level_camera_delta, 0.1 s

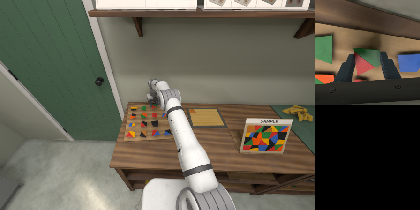R -31 742 765, 0 100 0, 95 0 31, 45. Base. Camera 1568, 0 70 72, 100 0 0

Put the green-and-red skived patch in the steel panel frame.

R501494500500500500497 B500500500
